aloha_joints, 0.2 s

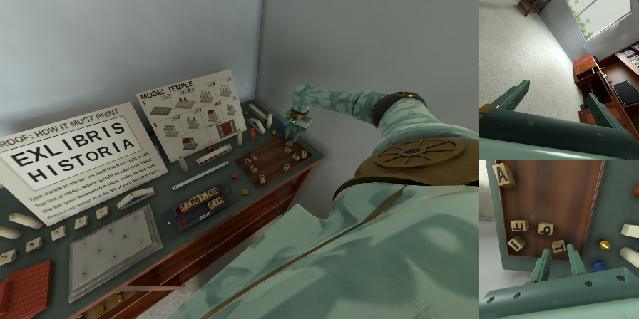R joints 48 74 -59 72 108 -85 -84, 412 -583 853, -1 0 -100, 97 25 -1, 32. L joints -8 -1 17 53 13 -133 66, -32 376 627, -91 34 -25, 10 75 65, 110. Torso joints 350. Base. Head -38 51. Camera 121 -47 1381, 49 -39 -78, -62 -79 0
[-0.142, -0.011, 0.290, 0.921, 0.229, -2.323, 1.151, 1.00, 0.838, 1.286, -1.024, 1.251, 1.885, -1.492, -1.473, 0.29, 0.350, 0.000, 0.000, 0.000, -0.663, 0.893]

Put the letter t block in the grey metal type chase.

[-0.141, -0.011, 0.290, 0.920, 0.229, -2.323, 1.151, 1.00, 0.826, 1.277, -1.026, 1.240, 1.875, -1.473, -1.490, 0.29, 0.350, 0.000, 0.000, 0.000, -0.662, 0.893]
